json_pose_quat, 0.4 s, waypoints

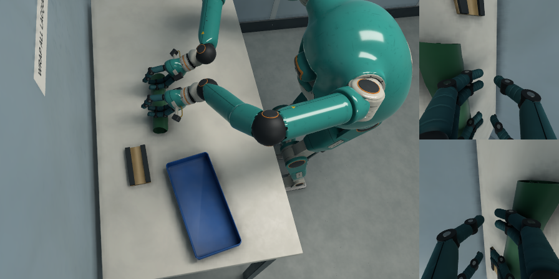R 698 -64 79, 86 2 -51, -51 -3 -86, 18, tips 0 -17 145, 12 18 147, -12 18 148. L 711 50 82, 84 -14 -52, 51 -8 85, 18, tips 0 17 146, 12 -18 147, -12 -17 147. Base. Camera 666 757 1197, -12 -44 -89, -99 16 5
{"right": {"position": [0.698, -0.064, 0.079], "rotation": [0.350, -0.627, 0.603, -0.347], "gripper": 0.018, "thumb": [0.000, -0.017, 0.145], "index": [0.012, 0.018, 0.147], "middle": [-0.012, 0.018, 0.148]}, "left": {"position": [0.711, 0.050, 0.082], "rotation": [0.373, 0.665, 0.565, 0.316], "gripper": 0.018, "thumb": [0.000, 0.017, 0.146], "index": [0.012, -0.018, 0.147], "middle": [-0.012, -0.017, 0.147]}, "base": [0.000, 0.000, 0.000]}

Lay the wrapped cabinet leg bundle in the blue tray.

{"right": {"position": [0.698, -0.064, 0.088], "rotation": [0.352, -0.626, 0.602, -0.348], "gripper": 0.017, "index": [0.012, 0.017, 0.147], "middle": [-0.012, 0.016, 0.147]}, "left": {"position": [0.711, 0.050, 0.092], "rotation": [0.376, 0.663, 0.563, 0.319], "gripper": 0.017, "index": [0.012, -0.017, 0.147], "middle": [-0.012, -0.016, 0.147]}}
